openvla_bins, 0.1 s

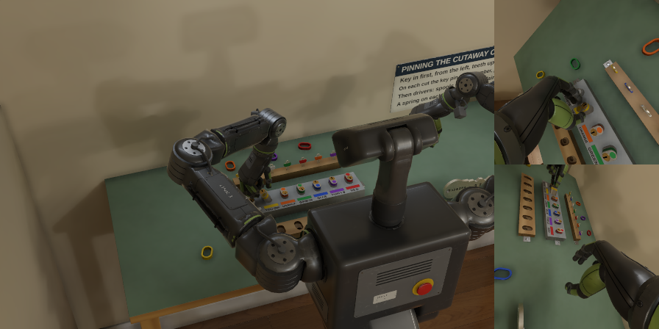R 489 -66 1720, 4 78 63, -95 -17 27, 50, tips 15 14 124, 24 79 125, 6 79 125, -10 40 66, -22 39 59. L 41 67 1709, 39 66 64, 87 -50 -1, 25, tips 15 -28 124, 23 -67 125, 6 -68 125, -10 -41 65, -22 -39 59. Base. Camera 1998, -4 -78 -63

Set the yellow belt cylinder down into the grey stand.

128 128 128 128 128 128 134 128 128 128 128 128 128 128 128 128 128 128 128 128 128 128 130 131 131 128 128 128 76 128 128 128 128 128 128 128 128 128 128 128 128 128 128 128 128 128 128
